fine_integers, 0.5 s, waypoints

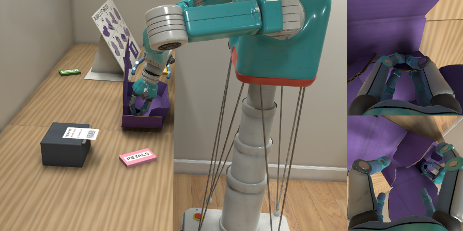R 412 -97 882, 8 76 -65, 8 64 76, 76, tips 0 -41 123, 68 0 122, 0 48 123, -68 0 122. L 435 155 837, 32 4 -95, 64 73 25, 0, tips 0 6 123, 7 0 123, 0 -8 122, -8 0 123. Base. Camera 282 1343 1433, 2 -89 -45, -100 -5 6
41194,-9682,88167,1617,28131,13026,7562,0,-4094,12314,6797,0,12199,0,4808,12323,-6755,0,12205,43544,15527,83735,10344,26486,2258,47,0,580,12334,684,0,12277,0,-807,12228,-802,0,12259,0,0,0

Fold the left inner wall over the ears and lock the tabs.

40745,-8399,86808,2058,28025,13040,7593,0,-4113,12315,7931,0,11879,0,4837,12291,-8253,0,11707,43330,15376,83094,10536,26585,2221,0,0,-1817,10535,-2315,400,9680,-100,2090,9733,1898,400,10259,-1,-1,2
